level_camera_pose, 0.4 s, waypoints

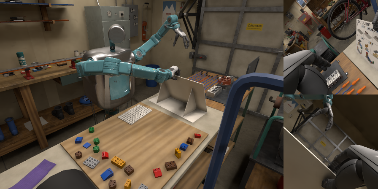R 242 404 1074, 47 73 50, 50 -69 53, 8, tips 14 35 124, 21 58 125, 6 58 125. L 316 250 1384, 0 100 0, -73 0 68, 96, tips 15 12 123, 21 -106 124, 4 -106 125. Base. Camera 657, 0 45 89, 100 -1 0
R560601518547573550550431553008t500500500i500500500m500500500 L579563596500600500427500568096t500500500i500500500m500500500 B500500500

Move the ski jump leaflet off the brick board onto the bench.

R560600518547573550550431553027t501490501i501506500m500508500 B500500499
